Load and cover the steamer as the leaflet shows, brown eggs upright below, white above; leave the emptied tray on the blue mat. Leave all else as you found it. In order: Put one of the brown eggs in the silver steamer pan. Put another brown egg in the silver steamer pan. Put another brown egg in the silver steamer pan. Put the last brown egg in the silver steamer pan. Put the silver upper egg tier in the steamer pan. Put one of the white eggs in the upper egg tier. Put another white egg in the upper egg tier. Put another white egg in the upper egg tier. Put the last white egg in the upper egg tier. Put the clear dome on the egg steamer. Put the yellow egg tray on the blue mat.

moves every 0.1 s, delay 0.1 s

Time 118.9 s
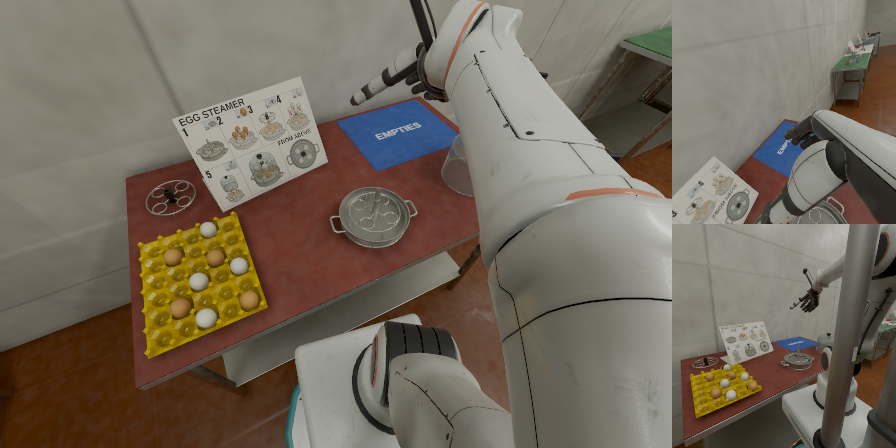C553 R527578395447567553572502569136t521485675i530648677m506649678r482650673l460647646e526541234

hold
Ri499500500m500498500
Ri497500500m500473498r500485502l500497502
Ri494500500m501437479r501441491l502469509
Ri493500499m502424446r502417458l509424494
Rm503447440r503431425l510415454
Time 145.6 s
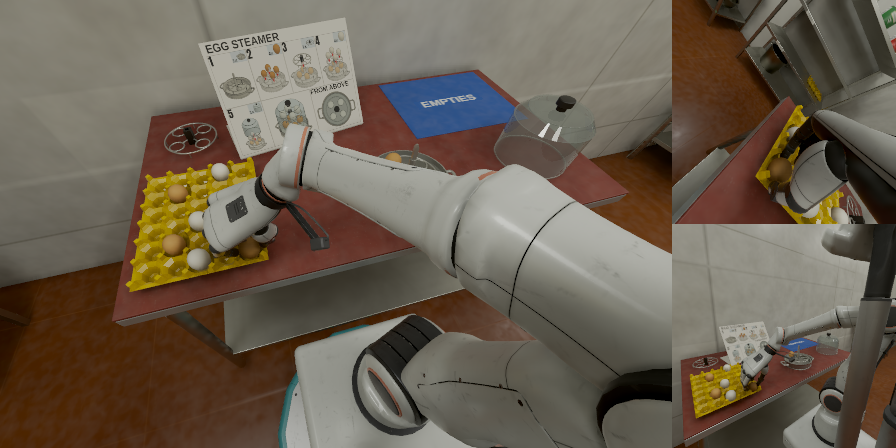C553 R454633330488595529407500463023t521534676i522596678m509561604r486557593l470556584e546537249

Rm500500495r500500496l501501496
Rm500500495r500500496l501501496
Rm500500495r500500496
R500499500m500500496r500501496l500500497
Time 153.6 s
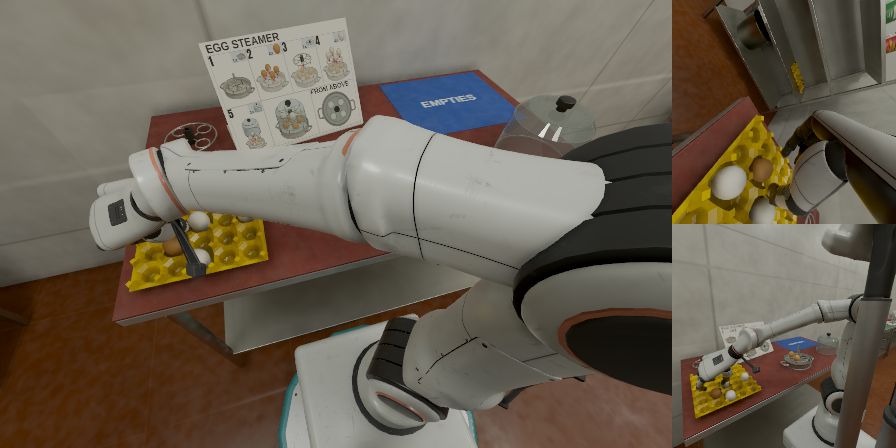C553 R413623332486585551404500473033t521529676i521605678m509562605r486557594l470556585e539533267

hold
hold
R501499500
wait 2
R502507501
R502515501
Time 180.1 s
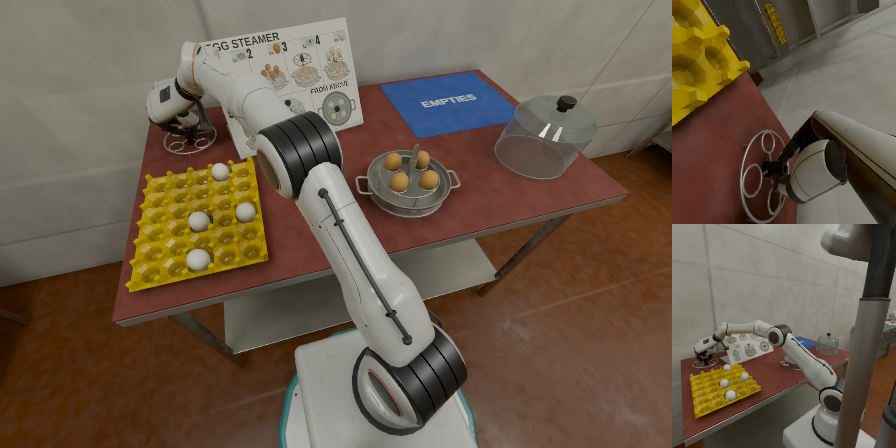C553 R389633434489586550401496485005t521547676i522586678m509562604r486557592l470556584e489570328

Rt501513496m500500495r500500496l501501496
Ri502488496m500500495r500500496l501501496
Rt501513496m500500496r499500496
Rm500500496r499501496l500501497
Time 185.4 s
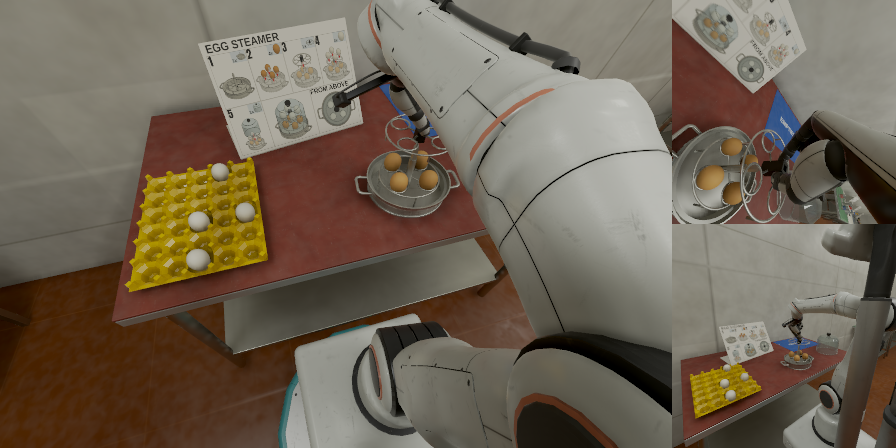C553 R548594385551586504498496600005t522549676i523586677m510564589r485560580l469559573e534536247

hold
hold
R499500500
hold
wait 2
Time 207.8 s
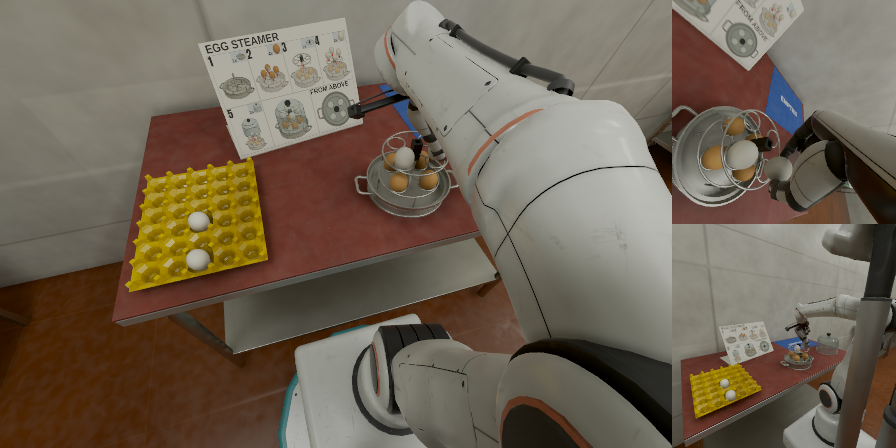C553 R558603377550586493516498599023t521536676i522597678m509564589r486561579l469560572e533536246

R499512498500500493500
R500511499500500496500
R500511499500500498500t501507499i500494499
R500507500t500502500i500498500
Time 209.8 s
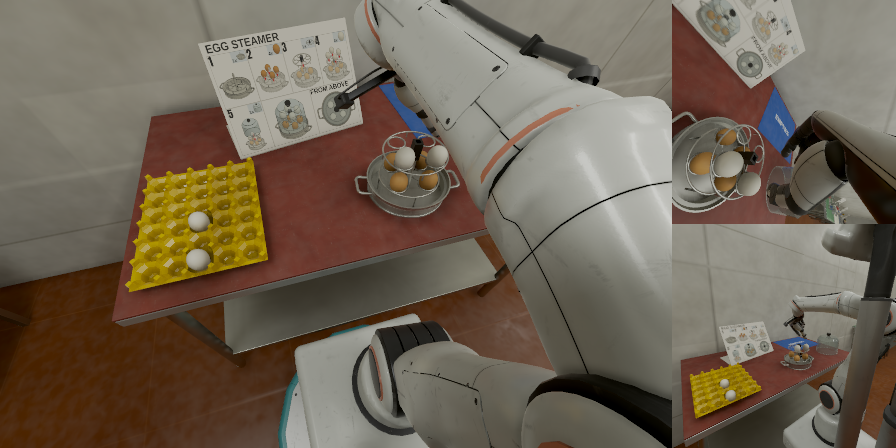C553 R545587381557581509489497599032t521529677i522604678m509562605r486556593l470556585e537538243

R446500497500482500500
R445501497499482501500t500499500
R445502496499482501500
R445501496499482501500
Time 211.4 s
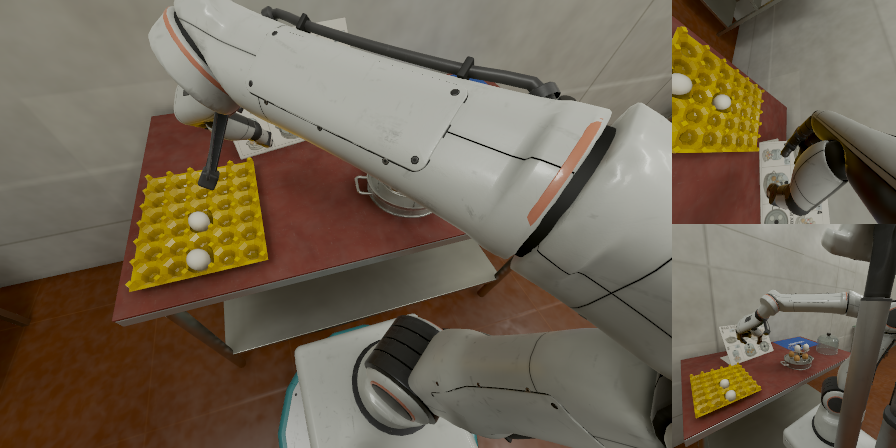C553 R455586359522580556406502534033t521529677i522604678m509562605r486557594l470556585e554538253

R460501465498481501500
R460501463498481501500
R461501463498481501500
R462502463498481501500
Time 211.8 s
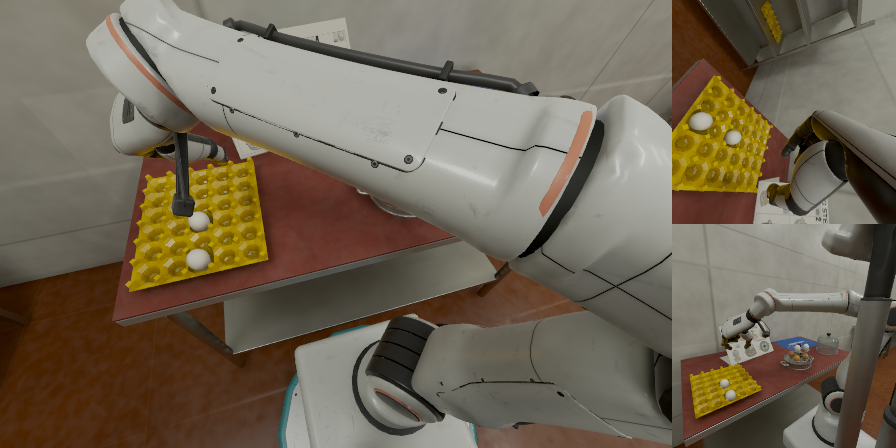C553 R437586344506580560400502506033t521529677i522604678m509562605r486557594l470556585e555537257

R466509464498482500500
R472519466498483500500
R483530472499486501500
R494537479499490501500
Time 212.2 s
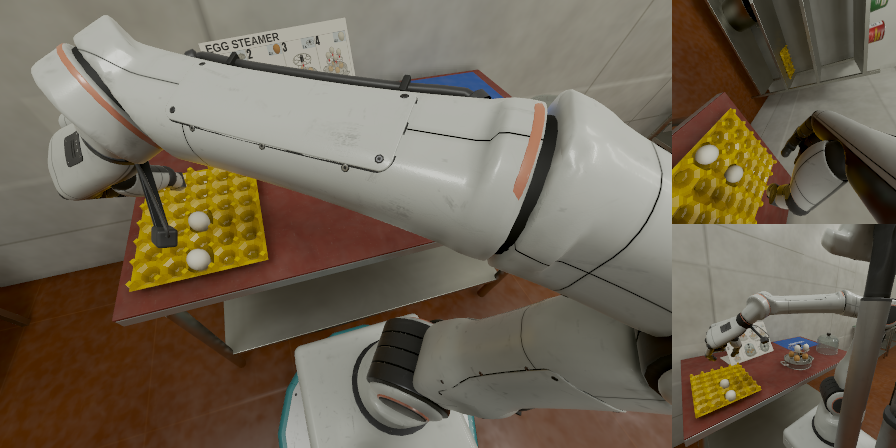C553 R424593330492580559402504482033t521529677i522604678m509562605r486557594l470556585e555537261

R503543485498494501500
R509544490498496501500
R512544493
R512542494499498500500
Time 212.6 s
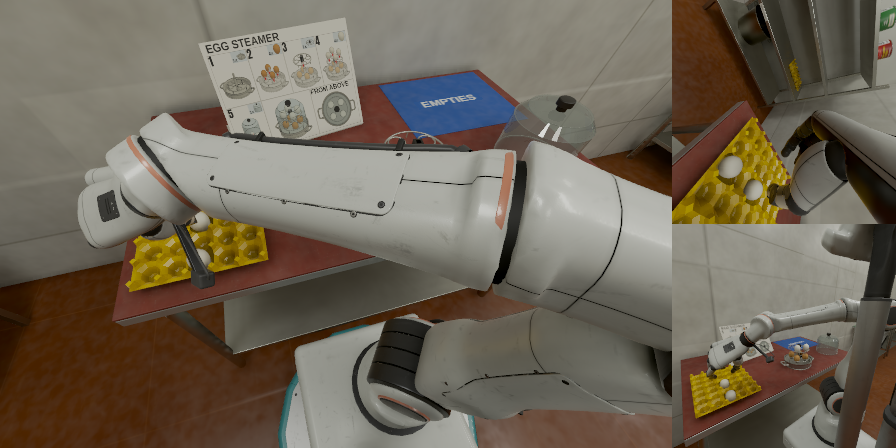C553 R426612325488581558403503476033t521529677i522604678m509562605r486557594l470556585e557538260

R510533494
R507523496
R504512497499499500500
hold
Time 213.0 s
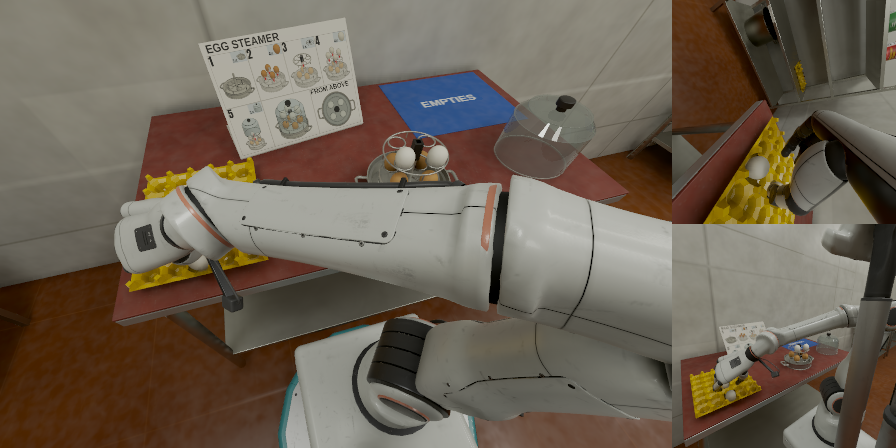C553 R429622323487581557403503474033t521529677i522604678m509562605r486557594l470556585e558538259

R501500500
R501500500500500500500
hold
hold
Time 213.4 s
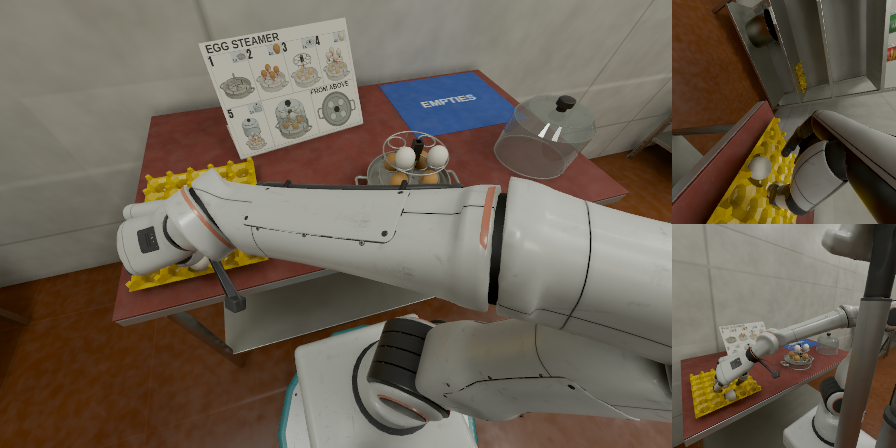C553 R429623323487581557404503474033t521529677i522604678m509562605r486557594l470556585e558538259

hold
hold
hold
R501499500
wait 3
R501508501
R501516501499500499500
R501519501
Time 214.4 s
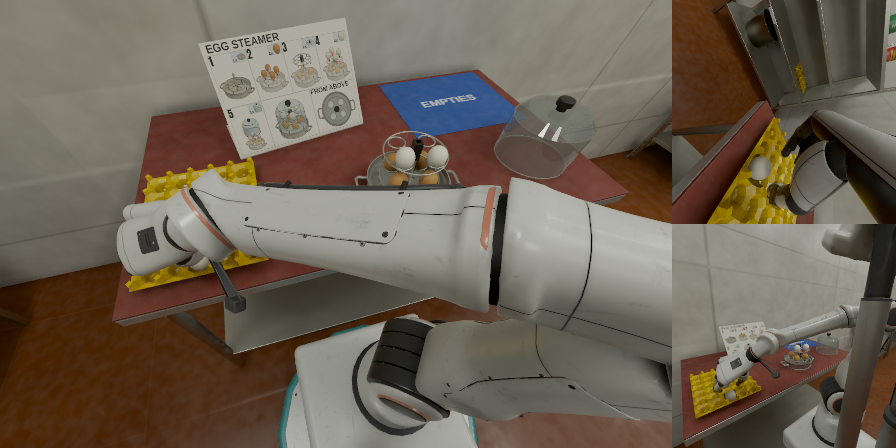C553 R429625323487581557404503474033t521529677i522604678m509562605r486557594l470556585e557537259

R501517501t501503500i500498500
R501517500t501509500i500492500
R501514500t501501500i499500500
R501507500t500504499i500496499m500500499r500500498l500500498
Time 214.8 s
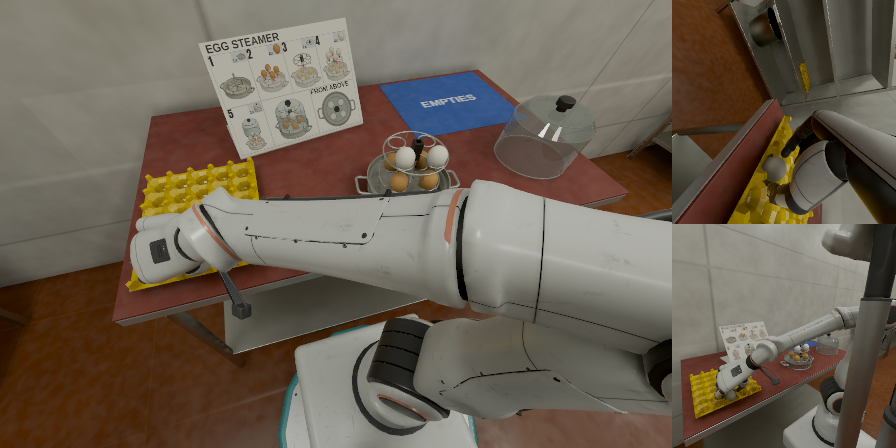C553 R429633323488582556404504474026t522534677i522600678m509562605r486557594l470556585e554536261

R501502500t500508499i501492499m500499495r500500496l500500496
Rt500511498i501490498r500500496l501500496
Rm500500495r500500496l501501496
Rt501509499i501492499m500500495r500500496l501501496
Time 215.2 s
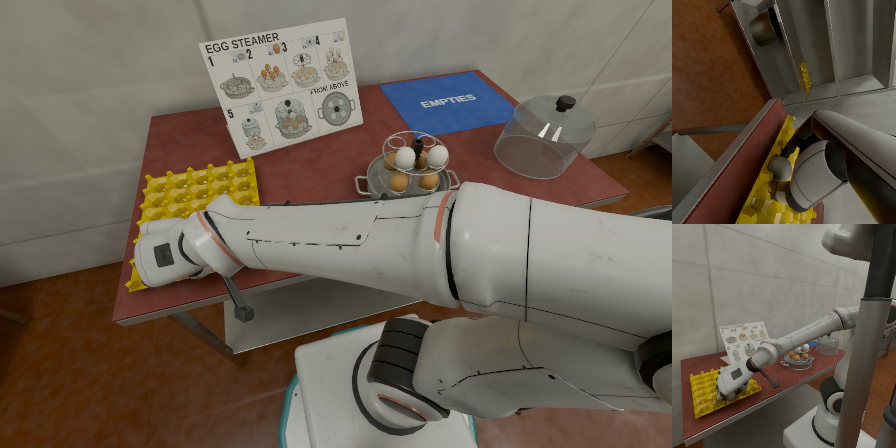C553 R429634323488582556404503474022t521536676i522597677m509561600r486557590l470556581e554536261

Rr500500496
Rm500500496r499501496l500501497
Rm500500496r499501496l500501497
hold
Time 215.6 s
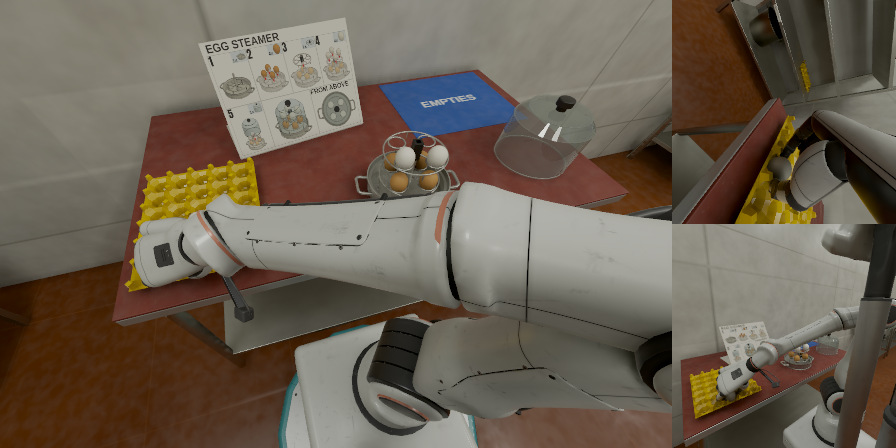C553 R429634323488582556404503474021t521536677i522597678m509561595r486557585l470557577e554536261

Rt501509498m500501496r500501497l500501497
R500498500
R500489501
R500477502t501508498m500502498r499502499l500501499
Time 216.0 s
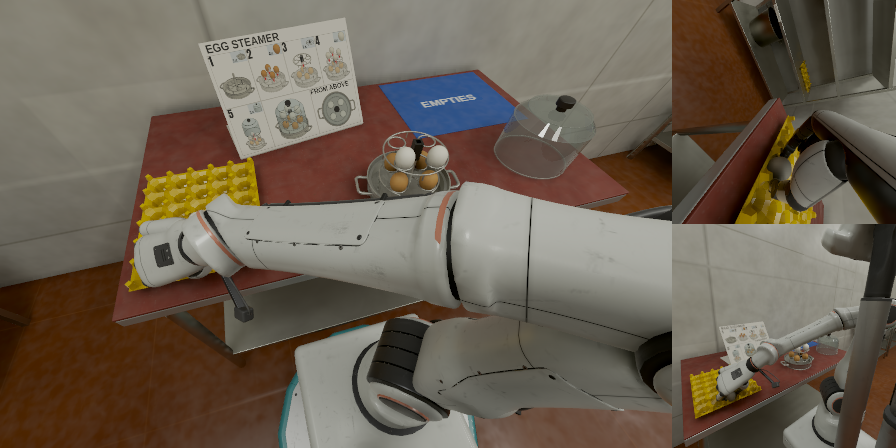C553 R429633323488582556404504474022t521537677i522597678m509562590r486558581l469559573e554537260

R499466507499501500500
R501461514498502500500
R514470526497502500500r500502499
R528481535497502500500
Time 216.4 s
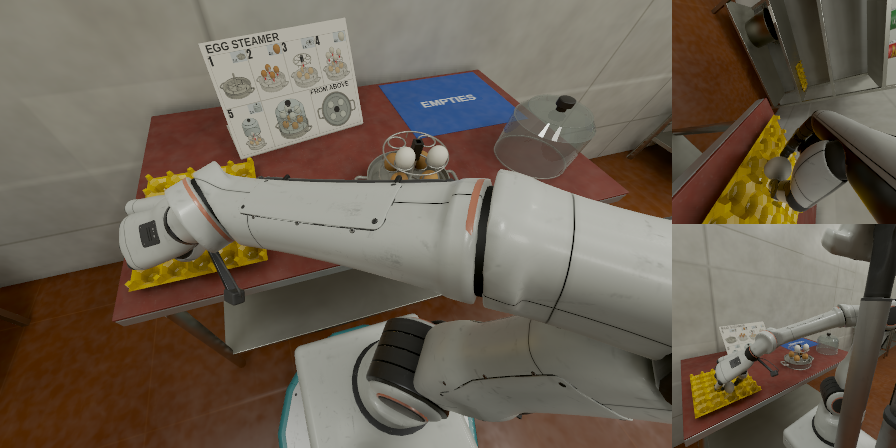C553 R429619327488583555403503475023t522537676i522597678m509564589r485560580l469560573e556538257

R536487539498502500500
R537488540498502499500
R538489541498502499500
R537490540498503499500
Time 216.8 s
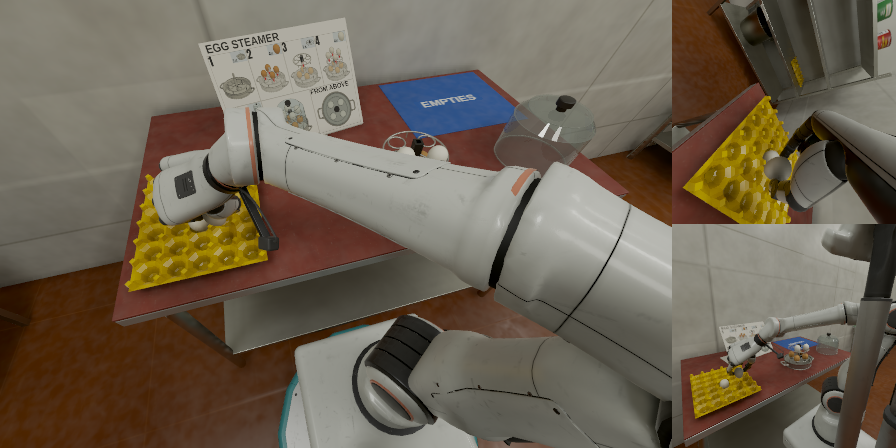C553 R444613343488585552403501476023t522537676i522597678m509564589r486561580l469560573e551538248

R538491539498503498500
R539490539498503498500
R540490536498503498500
R541490534498503498500
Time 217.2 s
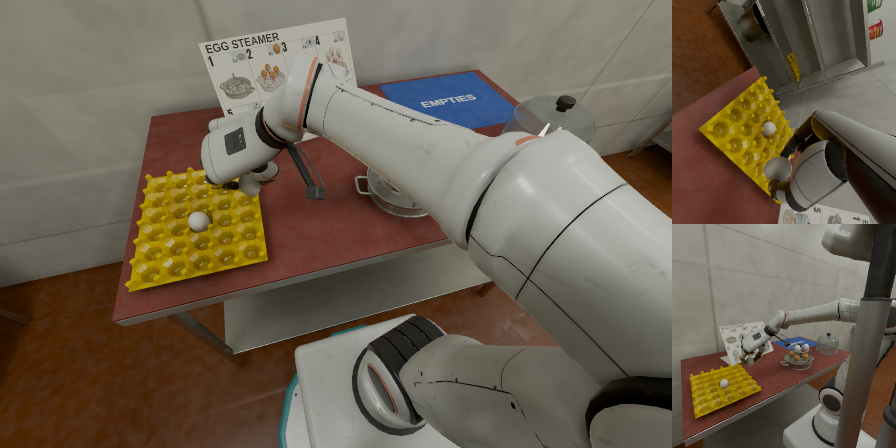C553 R460608360489587549402500479023t522537676i522597678m509564589r486561580l469560573e541536248

R542490533498503498500
R544490532498503498500
R546491529498502498500
R548490527497502498500
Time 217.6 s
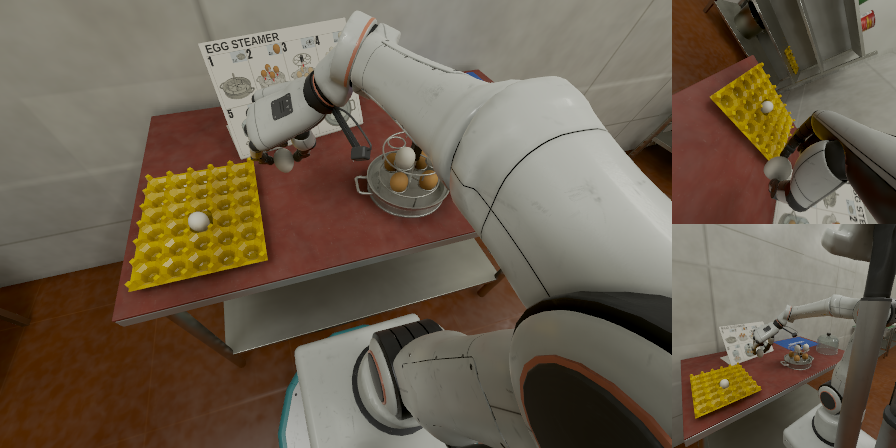C553 R478604373491588547402499481023t522537676i522597678m509564589r486561580l469560573e534534254

R548490525497503498500
R549490523497503498500
R549490520497503498500
R549490518
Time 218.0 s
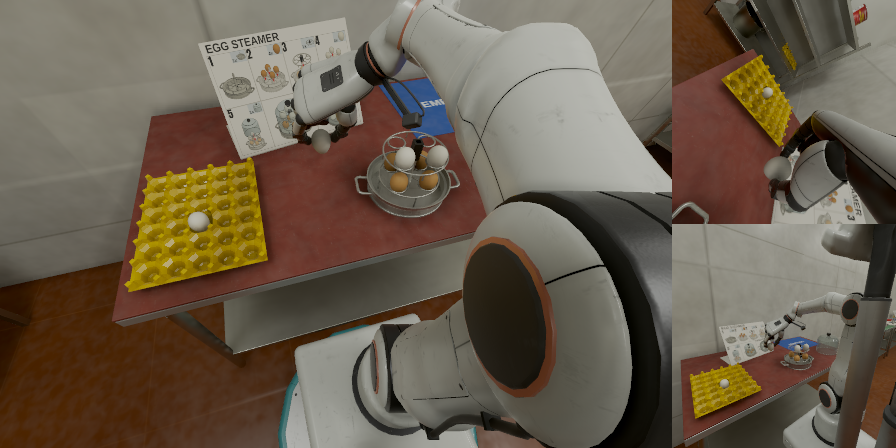C553 R498599383492590543401499484023t522537676i522597678m509564589r486561580l469560573e531533264

R551490517498502498500
R550490516497503498500
R550490516496503498500
R550492515
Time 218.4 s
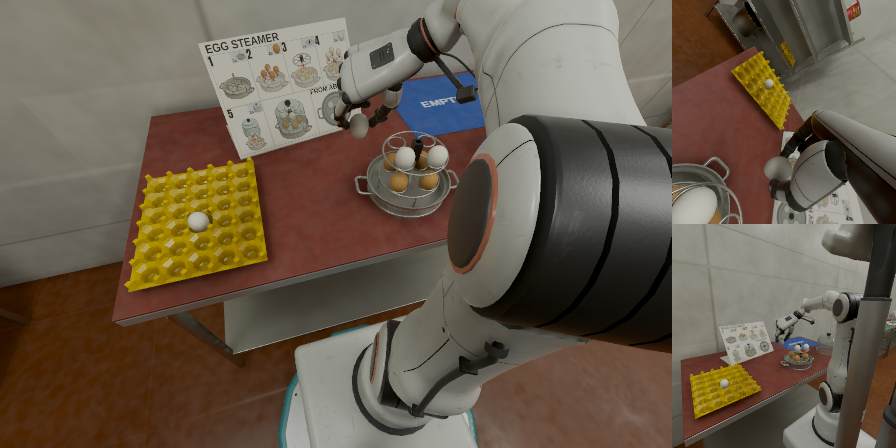C553 R520594390493591541401499487023t522537676i522597678m509564589r486561580l469560573e532533275

R546502511497502499500
R538513506497502499500
R523519500498502498500
R509519496
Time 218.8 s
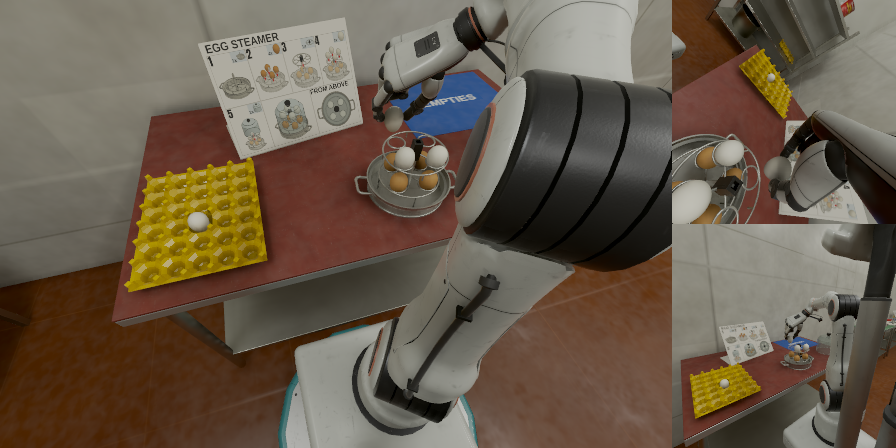C553 R537596394494593537401498489023t522537676i522597678m509564589r486561580l469560573e536534283

R501511496
R500504498
R500500499
hold
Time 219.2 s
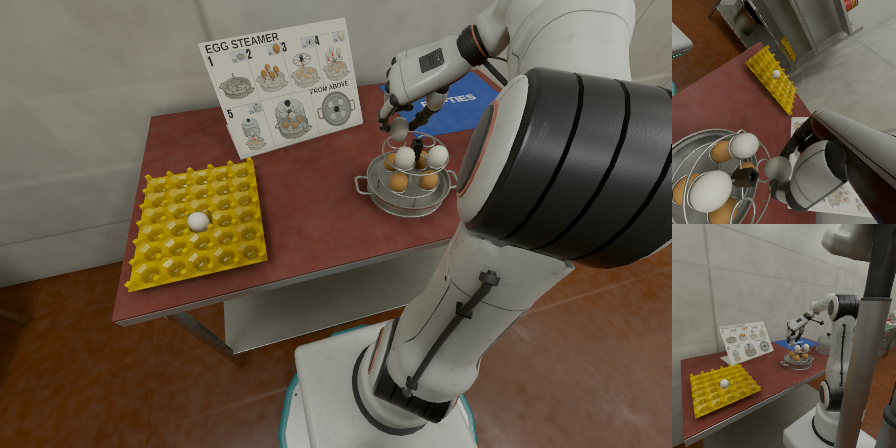C553 R538601393495593537401499489023t522537676i522597678m509564589r486561580l469560573e536534282

hold
R501504499501500502500
R502509499502501504500
R502511499502501503500
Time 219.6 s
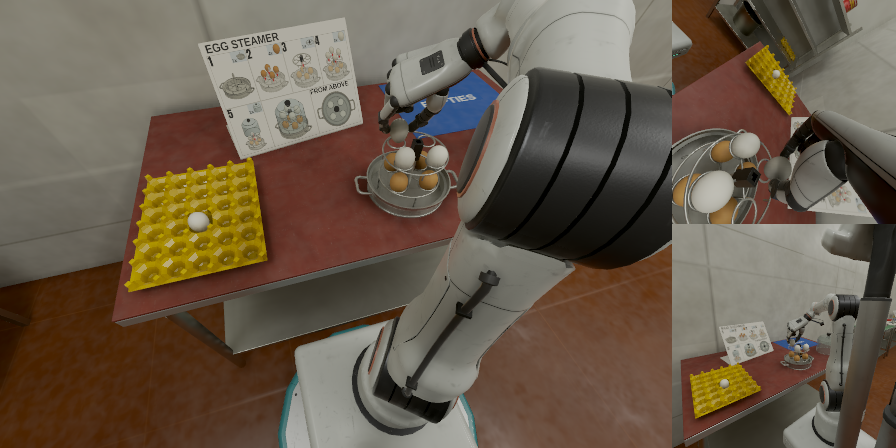C553 R539603393493592538401497490023t522537676i522597678m509564589r486561580l469560573e536534282

R501510499502500502500
R500509499
R500509499t501506499i500494498
R500506499t500502500i500498500
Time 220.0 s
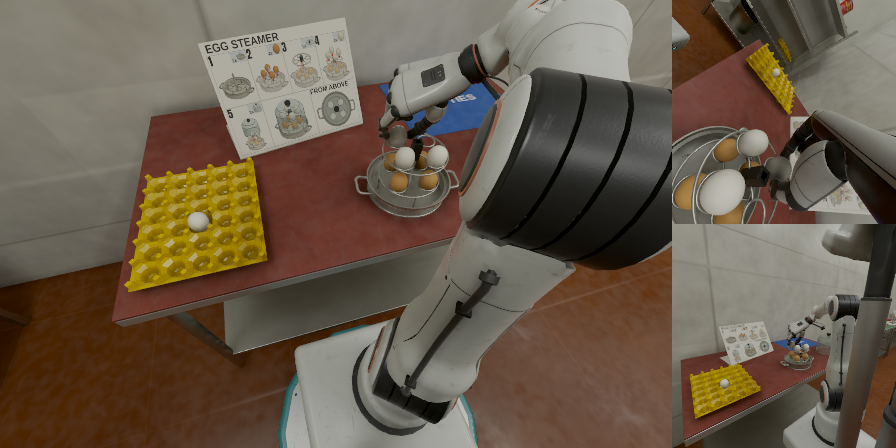C553 R539607393491591540401495490023t521537676i522597678m509564589r486561580l469560573e536534282

R500502499t500499500i500501500
R500501499t501498500
Rt501498500i501501500
Rt500497500i500502500
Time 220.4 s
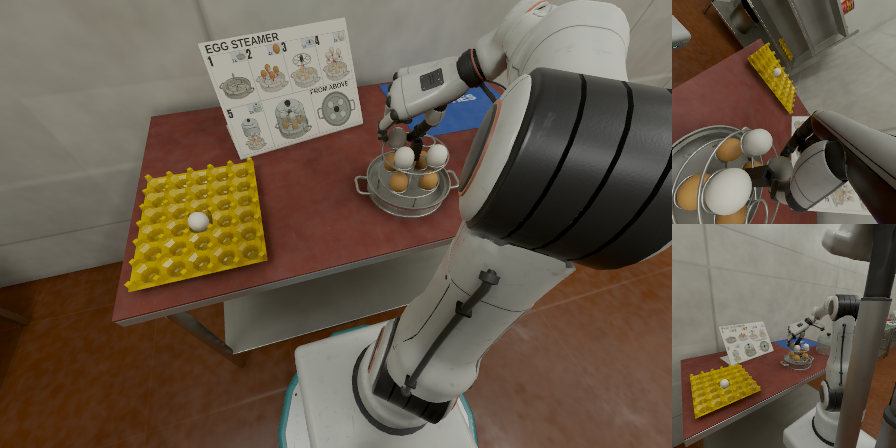C553 R539608393491591540401495490026t522535676i522599678m509564589r486561580l469560573e536534282

Rt500495500i500505500m500499503r500499502l500499502
Rm500499508r500500505l500500504
Rt500497500i500502500m500499508r500498505l500498505
Rm499500509r500497509l501497508
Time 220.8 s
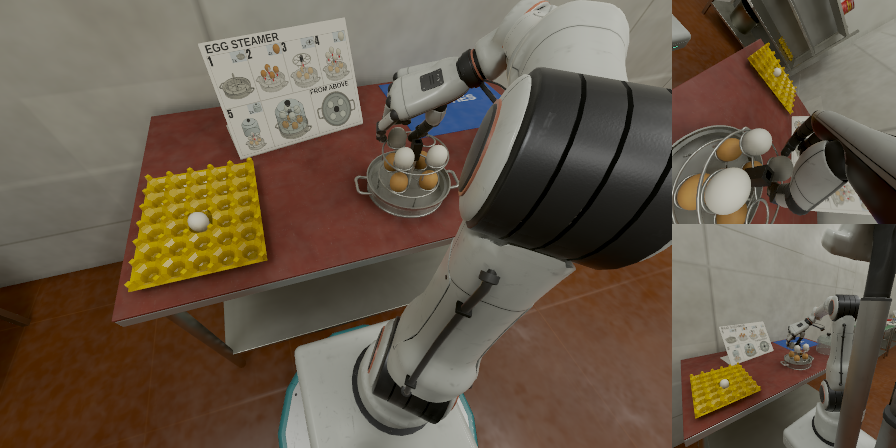C553 R539608393491591540401495490032t521530676i522604678m509563596r486560584l468559576e536534282

Rm499499508l502497505
Rm500499507r500499507l501498504
R499499499m500500503r500500503l501500502
Ri499500500m500500502r500500502l500500503
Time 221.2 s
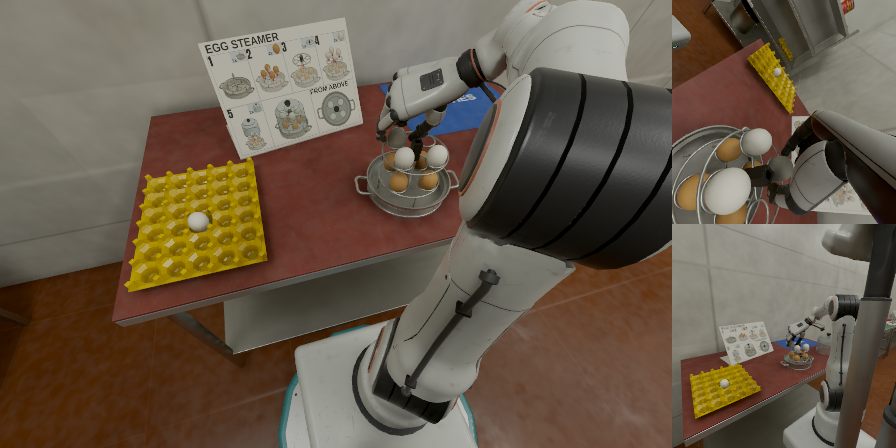C553 R539608393491591540401495490032t521530676i522604678m509562604r486557593l470555583e536534282

Rr500500501
hold
hold
R500488500t500499500l501500500
R500475500
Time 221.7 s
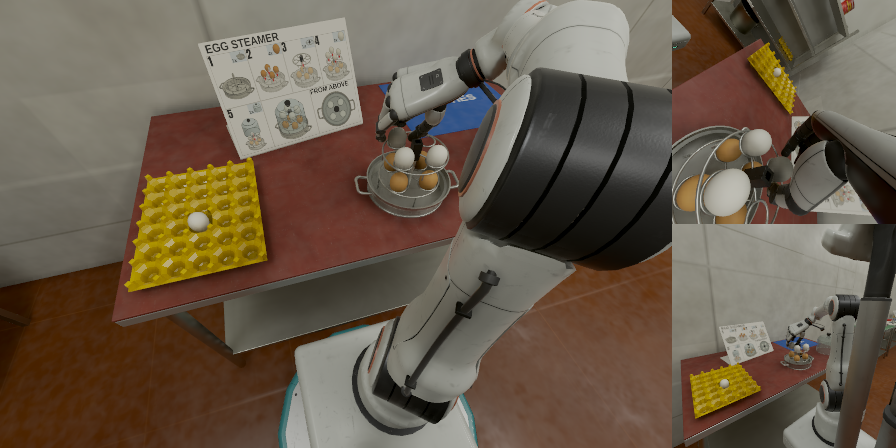C553 R538607393491591540401495490032t521530676i521604678m509562605r486557594l469556585e536534282

R499462498501499500500
R495457497502499500500
R480469492502499500500
R463486486502498500500
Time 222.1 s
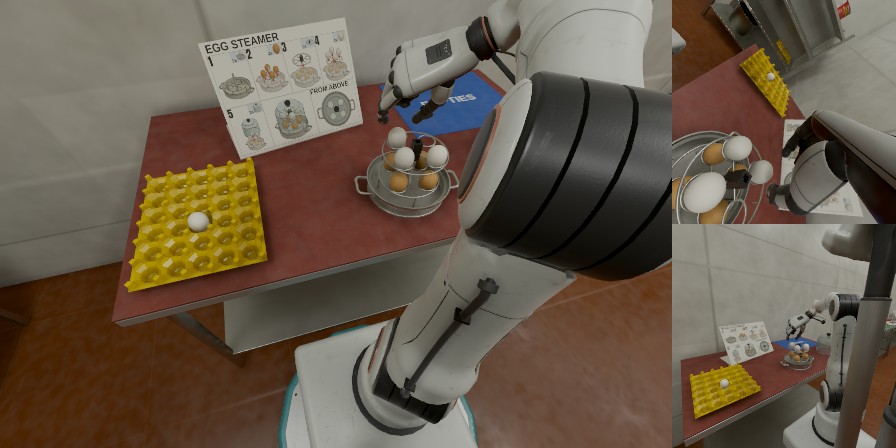C553 R537591392491590542401495489033t521529676i521604678m509562605r486557594l470556585e534533278

R453501482503498500500
R452509480503498500500
R452513480503498500500
R451514480503498501500
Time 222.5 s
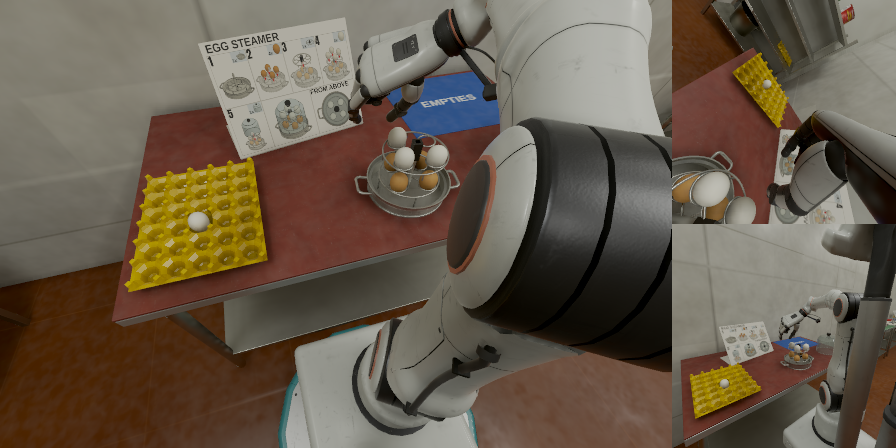C553 R517592385491589545401497486033t521529676i521604678m509562605r486557594l470556585e530533264

R452513480503498501500
R451513480503497501500
R451513480503497501500
R451514480503498501500
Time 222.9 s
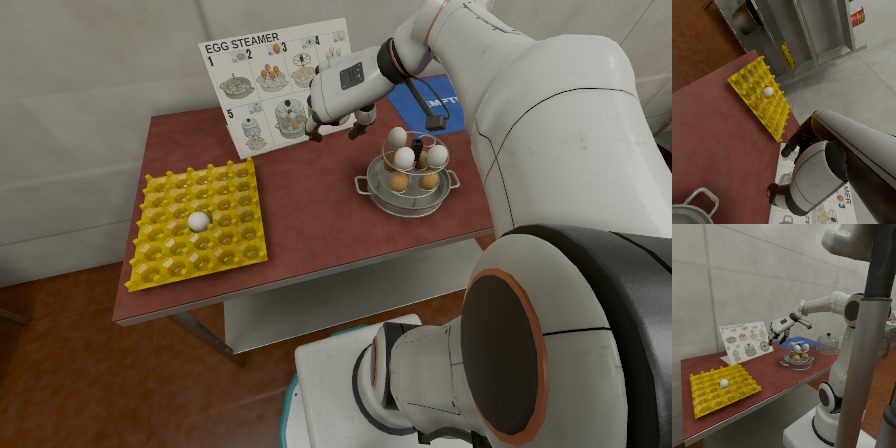C553 R496598377491587548401499483033t521529676i521604678m509562605r486557594l470556585e531535252

R451513480503498502500
R451513480503497502500
R452514480503497501500
R452513480504497502500
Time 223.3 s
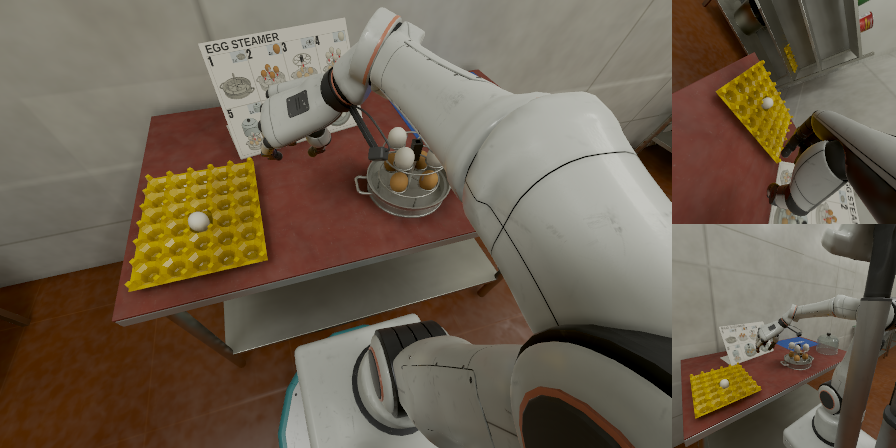C553 R474604368490585551402500481033t521529676i521604678m509562605r486557594l470556585e538536247

R452513480504497502500
R451514480503498502500
R452514481503498502500
R452514480503497502500
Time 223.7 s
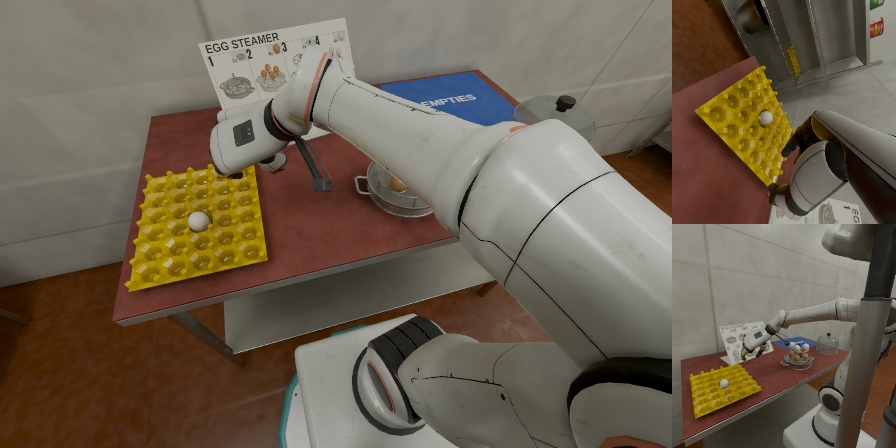C553 R453610361489583555402501479033t521529676i521604678m509562605r486557594l470556585e544536251

R452514479503497502500
R452513480503497501500
R454513481503497501500
R458513482502497502500
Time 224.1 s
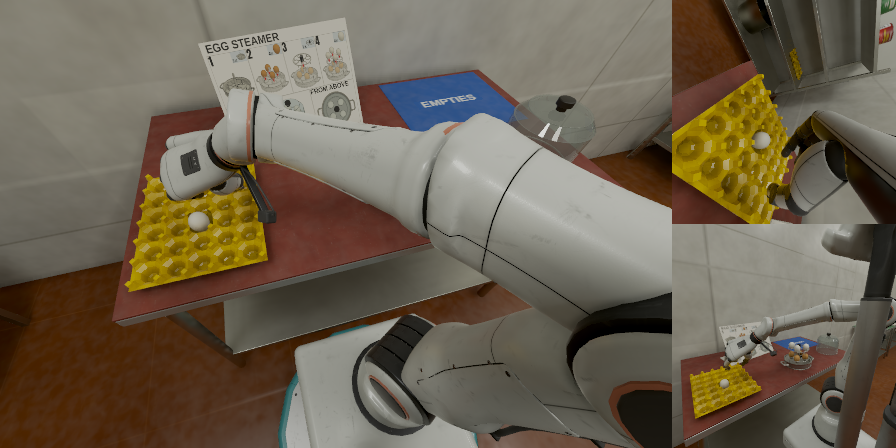C553 R432616353488581558403503476033t521529676i521604678m509562605r486557594l470556585e543534260

R471516487502497502500
R486517493
R496510497
hold
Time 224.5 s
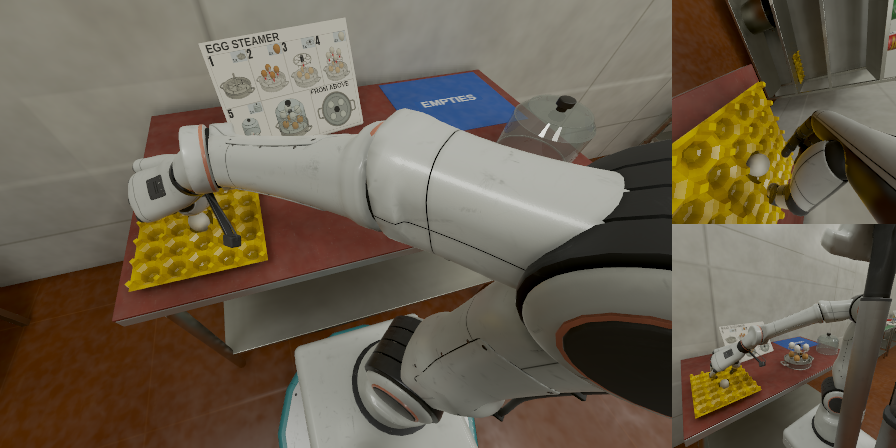C553 R422623348487579560403503474033t521529676i521604678m509562605r486557594l470556585e539533265

R500499499501499501500
hold
hold
hold
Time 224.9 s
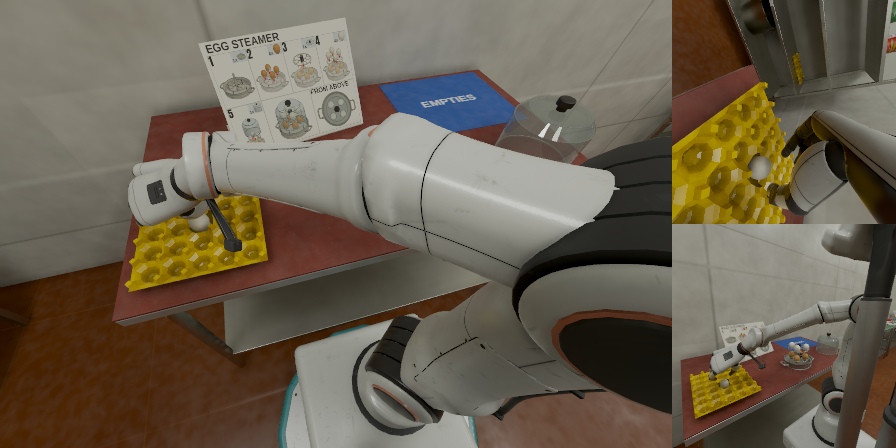C553 R421623348485578560404502473033t521529676i521604678m509562605r486557594l470556585e539533265

hold
R502500500
hold
hold
R501499500
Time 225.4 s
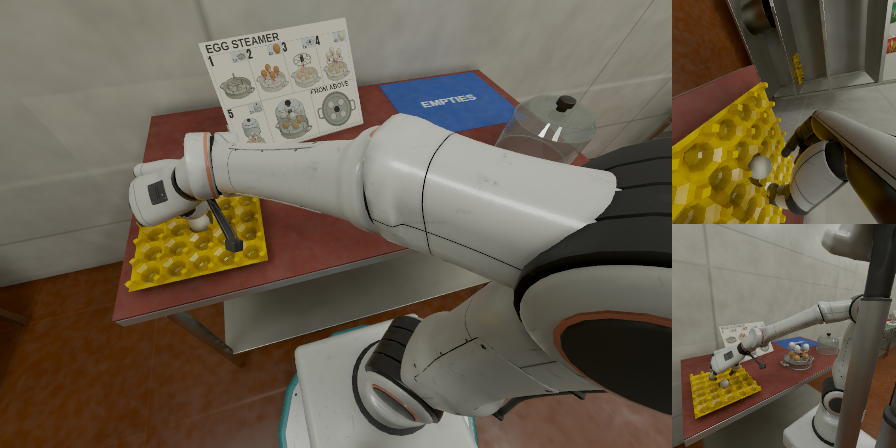C553 R422623348485578560404502473033t521529676i521604678m509562605r486557594l470556585e540533265

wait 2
R501507500
R501515500500500499500
R501519501
R501517501t500502500i500497500
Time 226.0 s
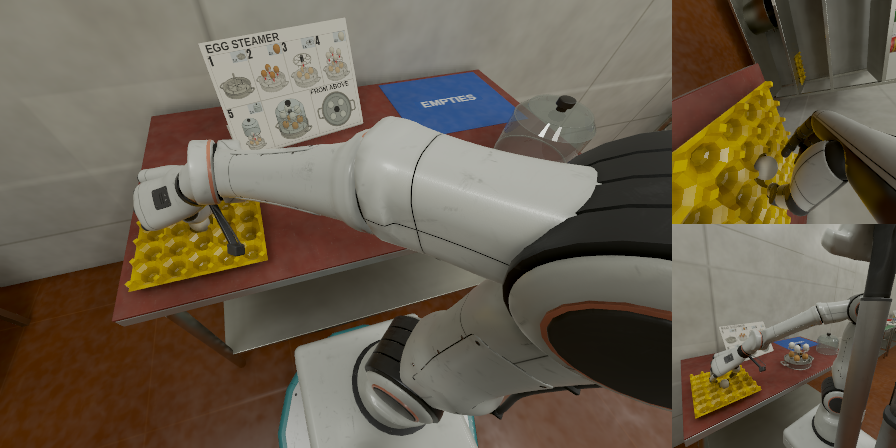C553 R422628348486579560404503473033t521529676i521604678m509562605r486557594l470556585e538533266

R501516500t500508500i500494500
R501513499t500510500
R501507499t500504500i500494500
Rt500497500i500494500
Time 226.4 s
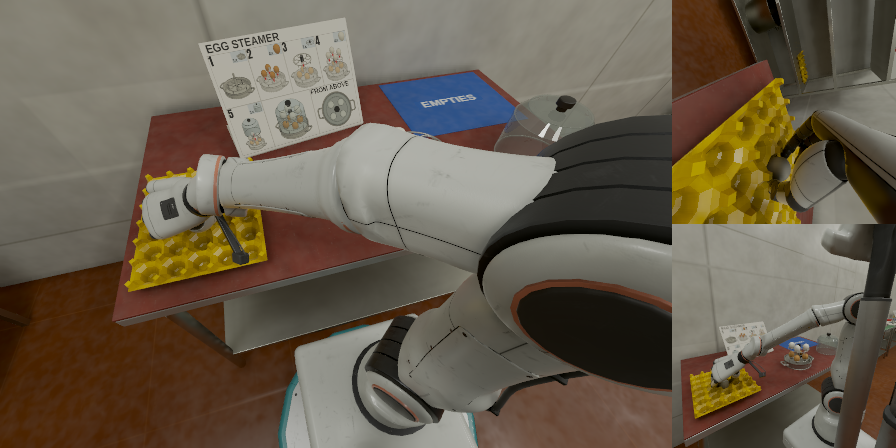C553 R422634348486578560404503473023t521536676i521599678m509562605r486557594l470556585e535533268

R501500500t500501500i500496499
Rt501507499i501494499m500500497r500500497l500500497
Rt501511498i501492498m500500495r500500496l501500496
Rt501509498r500500496
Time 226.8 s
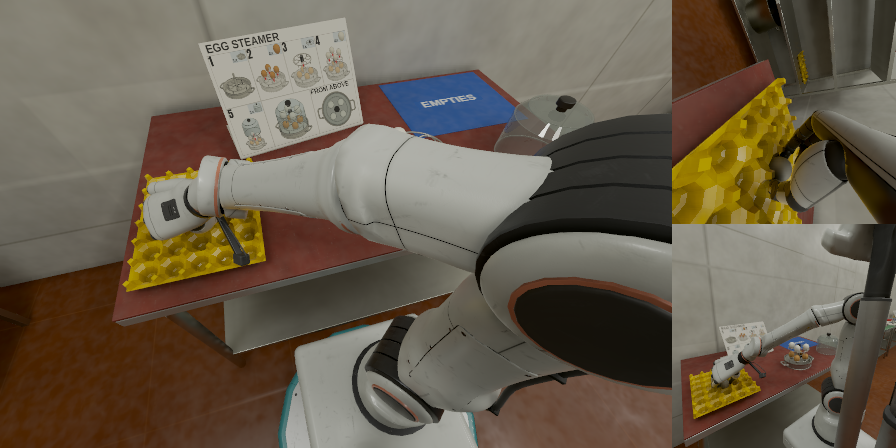C553 R422634348486578560404503473022t521536676i522596678m509562602r486557591l470556582e535533268

Rt501510498i501490497m500500495r500500496l501501496
Ri501490498m500500496r500500496
Rm500500496r500501496l501501497
Rm500500496r500501496l500501497
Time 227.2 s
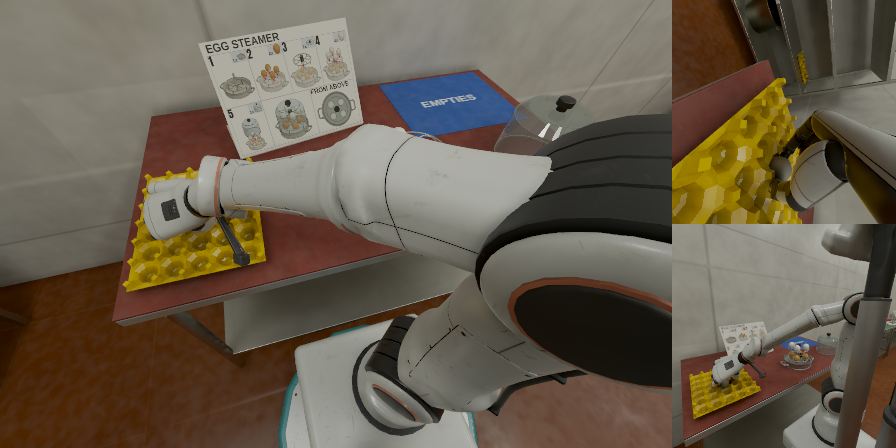C553 R422634348486579560404503473022t521536676i522596678m509562597r486557586l470557578e535533268

R500497500m500500496r500501496l500501497
R500488500m500500496r499501496l500501497
R499477501500501500500m500501496r499501497l500501497
R498464503500502500500
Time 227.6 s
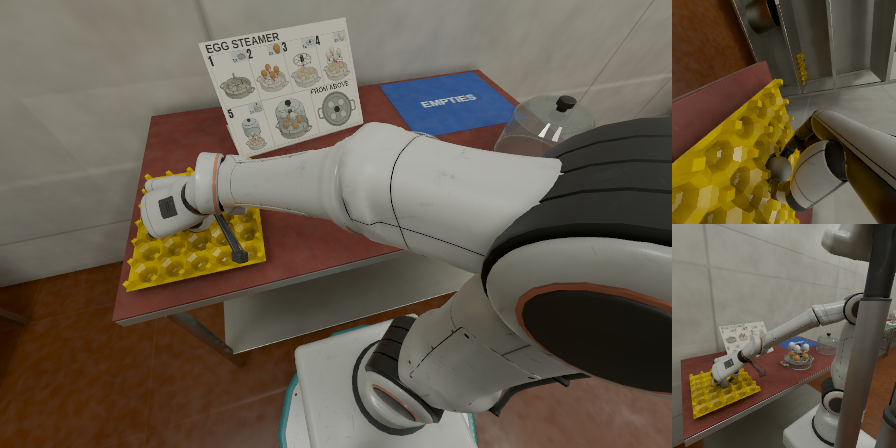C553 R421629348486578560404503474022t521536676i522596678m509562591r486558581l470558574e537533267

R498457506499504500500m500502498r500502498l500501498
R508456512498506501500
R521462517498507501500
R534474520498508501500r499502499
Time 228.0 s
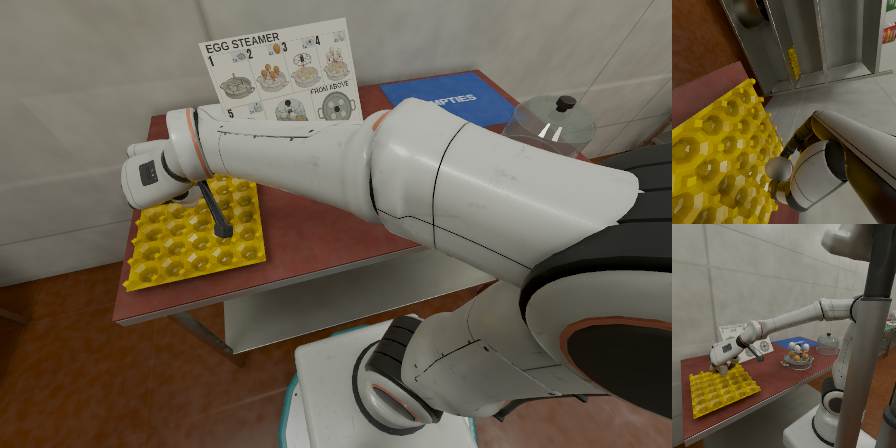C553 R425612353490580559402502481023t521536676i522596678m509564589r486560580l469559572e542534263

R543483523498508500500
R547489523498508500500
R547490524498509500500
R548490524498509499500
